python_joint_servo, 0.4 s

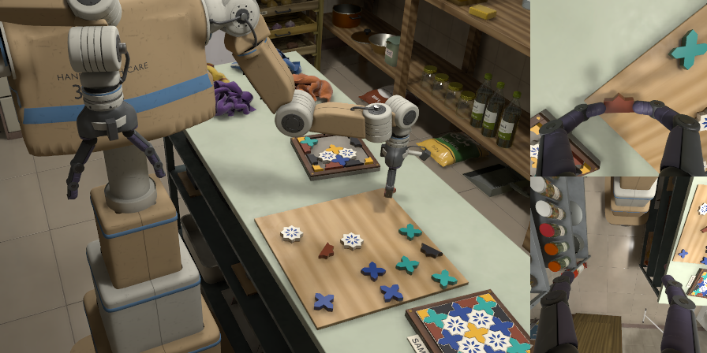R joints 130 -2 -110 72 -84 44 70, 401 -83 1239, 0 0 -100, 0 100 0, 126, tips 0 -74 146, 0 74 147. L joints 10 22 52 73 41 -98 45, 195 648 860, 0 1 -100, 77 -64 0, 35, tips 0 27 130, 0 -25 130. Torso joints 632. Base. Camera 1271 -207 1843, -74 34 -58, 41 91 0
right.servo_j([2.265, -0.040, -1.918, 1.265, -1.457, 0.765, 1.225])
right.gripper.move(0.126)
right.move_thumb(0.000, -0.074, 0.146)
right.move_index(0.000, 0.074, 0.147)
left.servo_j([0.176, 0.386, 0.903, 1.279, 0.714, -1.714, 0.787])
left.gripper.move(0.035)
left.move_thumb(0.000, 0.027, 0.130)
left.move_index(0.000, -0.025, 0.130)
torso.move(0.632)
base.move(0.000, 0.000, 0.000)

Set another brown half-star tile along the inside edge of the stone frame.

right.servo_j([2.264, -0.042, -1.922, 1.261, -1.457, 0.766, 1.221])
left.servo_j([0.022, 0.332, 1.174, 1.439, 0.564, -1.780, 0.422])
left.gripper.move(0.020)
left.move_thumb(0.000, 0.020, 0.127)
left.move_index(0.000, -0.015, 0.126)
